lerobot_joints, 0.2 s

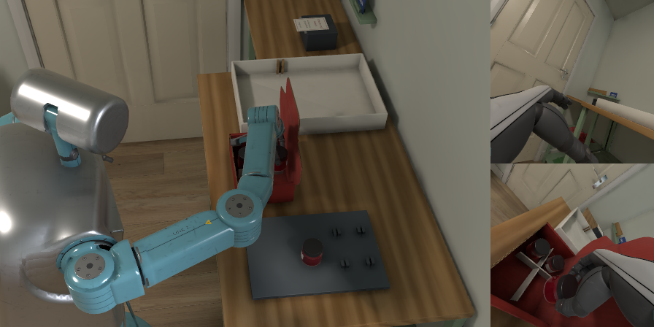R joints 103 -2 -86 61 75 -60 -4, 624 99 927, 22 -18 -96, 42 90 -7, 45, tips 16 15 124, 21 76 125, 4 75 126. L joints -50 21 19 95 35 53 68, 229 480 748, 95 -25 -21, -32 -85 -41, 96, tips 15 12 123, 21 -106 124, 4 -106 125. Torso joints 206. Base. Camera 139 -880 2049, 25 63 -73, 93 -36 1
{"right_j1.pos": 103.3, "right_j2.pos": -1.9, "right_j3.pos": -86.2, "right_j4.pos": 61.4, "right_j5.pos": 75.1, "right_j6.pos": -59.8, "right_j7.pos": -4.5, "right_grip.pos": 47, "right_thumb_x.pos": 15.7, "right_thumb_y.pos": 15.1, "right_thumb_z.pos": 124.5, "right_index_x.pos": 20.9, "right_index_y.pos": 76.3, "right_index_z.pos": 125.4, "right_middle_x.pos": 3.8, "right_middle_y.pos": 74.7, "right_middle_z.pos": 125.6, "left_j1.pos": -50.3, "left_j2.pos": 21.2, "left_j3.pos": 19.4, "left_j4.pos": 95.2, "left_j5.pos": 35.1, "left_j6.pos": 53.3, "left_j7.pos": 67.7, "left_grip.pos": 100, "left_thumb_x.pos": 15.1, "left_thumb_y.pos": 11.9, "left_thumb_z.pos": 123.1, "left_index_x.pos": 21.2, "left_index_y.pos": -105.6, "left_index_z.pos": 124.3, "left_middle_x.pos": 4.1, "left_middle_y.pos": -106.1, "left_middle_z.pos": 125.3, "t1.pos": 206.2, "forward.pos": 0.0, "left.pos": 0.0, "turn_left.pos": 0.0}

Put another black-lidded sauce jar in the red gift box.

{"right_j1.pos": 101.5, "right_j2.pos": -1.1, "right_j3.pos": -87.1, "right_j4.pos": 62.9, "right_j5.pos": 73.3, "right_j6.pos": -58.5, "right_j7.pos": -3.3, "right_grip.pos": 32, "right_thumb_x.pos": 16.3, "right_thumb_y.pos": 32.0, "right_thumb_z.pos": 121.5, "right_index_x.pos": 20.4, "right_index_y.pos": 66.5, "right_index_z.pos": 123.9, "right_middle_x.pos": 4.2, "right_middle_y.pos": 68.0, "right_middle_z.pos": 124.1, "left_j1.pos": -50.3, "left_j2.pos": 21.3, "left_j3.pos": 19.4, "left_j4.pos": 95.2, "left_j5.pos": 35.1, "left_j6.pos": 53.3, "left_j7.pos": 67.7, "left_grip.pos": 100, "left_thumb_x.pos": 15.1, "left_thumb_y.pos": 11.9, "left_thumb_z.pos": 123.1, "left_index_x.pos": 21.2, "left_index_y.pos": -105.6, "left_index_z.pos": 124.3, "left_middle_x.pos": 4.1, "left_middle_y.pos": -106.1, "left_middle_z.pos": 125.3, "t1.pos": 206.2, "forward.pos": 0.2, "left.pos": -0.1, "turn_left.pos": 0.0}
